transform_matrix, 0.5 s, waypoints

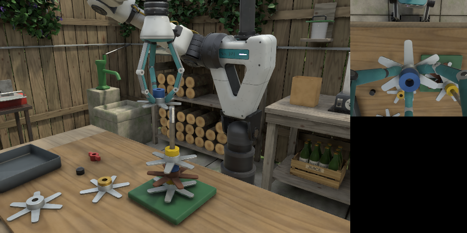R 429 -2 219, 1 0 -100, 43 91 0, 28, tips 0 -19 198, 19 11 199, -17 10 199. Base. Camera 873 512 376, -67 -68 -29, -71 70 -1
matrix: -0.905 0.425 0.007 0.429 0.425 0.905 0.000 -0.002 -0.006 0.003 -1.000 0.219; gripper: 0.028; thumb: 0.000 -0.019 0.198; index: 0.019 0.011 0.199; middle: -0.017 0.010 0.199
base: 0.000 0.000 0.000

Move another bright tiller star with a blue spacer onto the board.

matrix: -0.905 0.425 0.003 0.417 0.425 0.905 -0.003 -0.020 -0.004 -0.001 -1.000 0.091; gripper: 0.013; thumb: 0.000 -0.001 0.192; index: -0.008 -0.004 0.188; middle: 0.008 -0.003 0.189
